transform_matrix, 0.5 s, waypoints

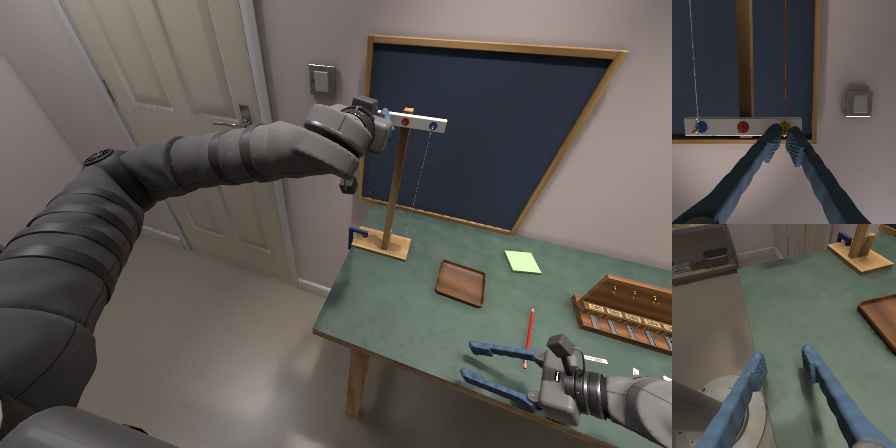R 387 -193 48, 30 75 -59, 95 -32 7, 46. L 650 86 424, 97 -10 -21, 13 98 16, 7. Camera 100 22 633, 71 19 -68, 26 -97 0
right matrix: 0.132 0.946 0.296 0.387 0.577 -0.316 0.753 -0.193 0.806 0.072 -0.588 0.048; gripper: 0.046
left matrix: -0.186 0.134 0.973 0.650 0.181 0.978 -0.100 0.086 -0.966 0.158 -0.206 0.424; gripper: 0.007

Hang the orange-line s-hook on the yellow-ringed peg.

right matrix: 0.132 0.946 0.296 0.387 0.577 -0.316 0.753 -0.193 0.806 0.071 -0.588 0.048
left matrix: -0.186 0.135 0.973 0.655 0.181 0.978 -0.101 0.085 -0.966 0.158 -0.206 0.421
